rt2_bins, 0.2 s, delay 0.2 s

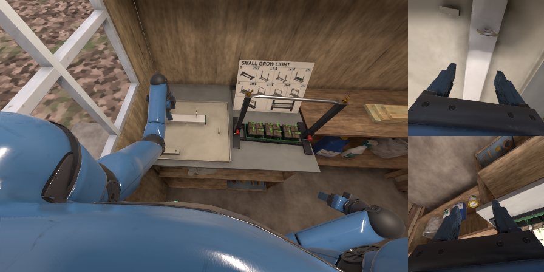R 332 -451 121, 41 -7 -91, 17 99 0, 60. L 604 362 85, 2 -8 -100, 98 21 0, 75. Base. Camera 96 20 792, 49 14 -86, 27 -96 0

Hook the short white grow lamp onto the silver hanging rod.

0 128 128 128 128 128 128 91 128 128 128 128 128 128 52 128 128 128
